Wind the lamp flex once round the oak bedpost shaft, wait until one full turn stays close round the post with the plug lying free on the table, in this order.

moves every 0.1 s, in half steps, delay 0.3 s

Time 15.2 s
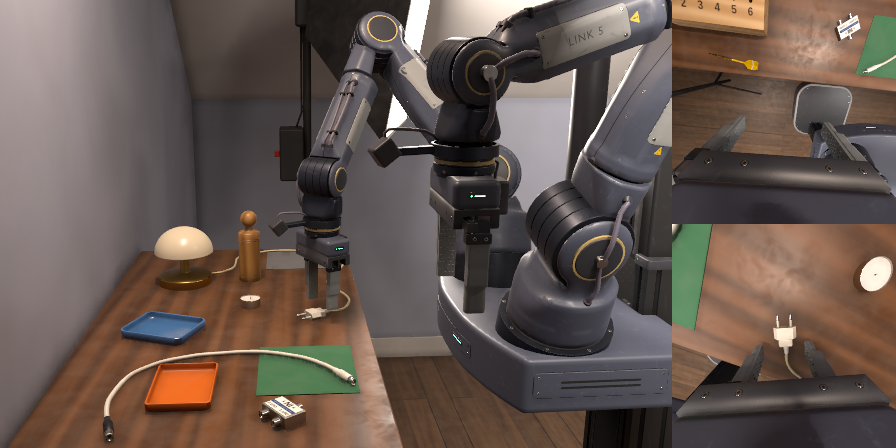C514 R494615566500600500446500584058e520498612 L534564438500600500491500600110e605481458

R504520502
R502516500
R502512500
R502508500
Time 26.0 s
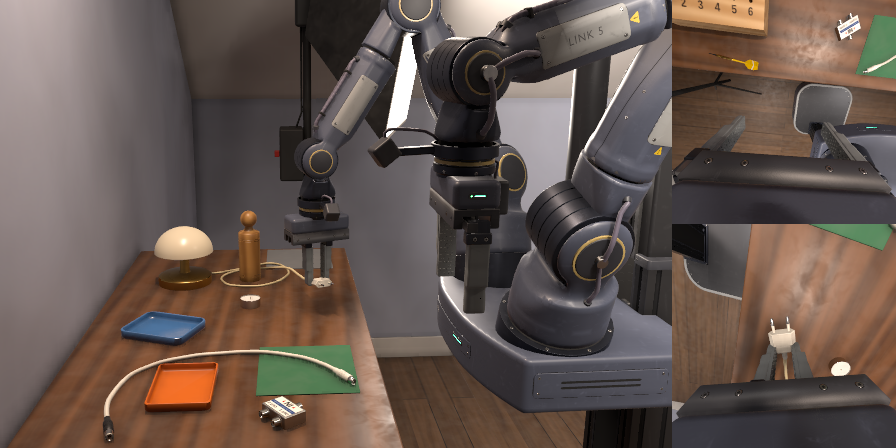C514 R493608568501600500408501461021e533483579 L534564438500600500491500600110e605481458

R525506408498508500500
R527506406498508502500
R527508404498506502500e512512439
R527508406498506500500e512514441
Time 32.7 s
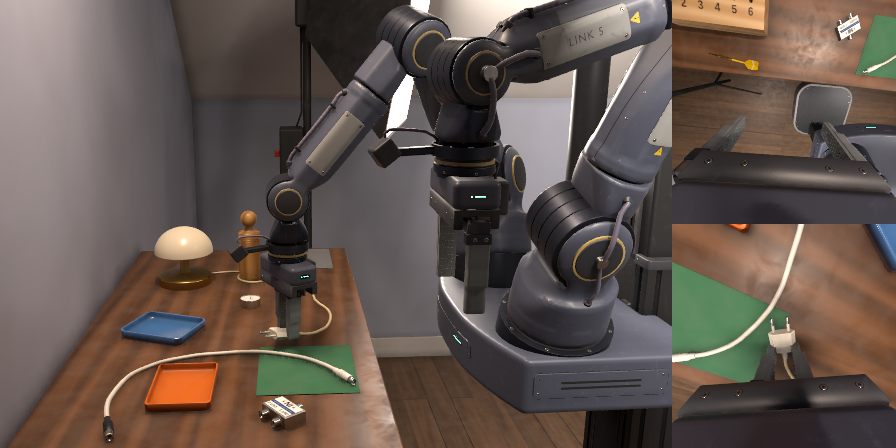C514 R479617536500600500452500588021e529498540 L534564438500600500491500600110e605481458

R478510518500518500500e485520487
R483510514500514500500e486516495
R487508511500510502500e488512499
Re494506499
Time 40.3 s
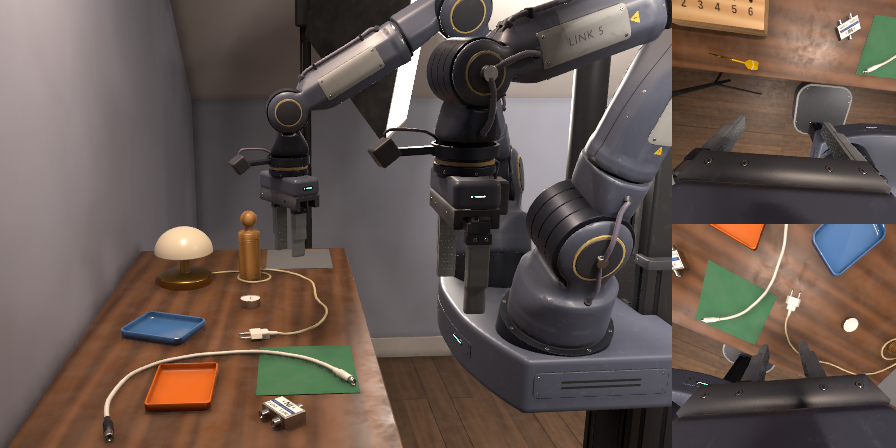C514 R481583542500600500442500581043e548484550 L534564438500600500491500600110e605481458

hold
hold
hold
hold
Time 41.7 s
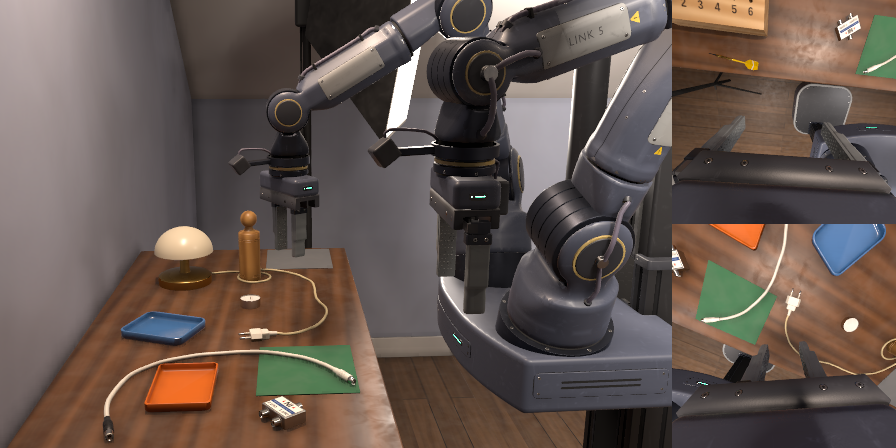C514 R481583542500600500442500581043e548484550 L534564438500600500491500600110e605481458

done
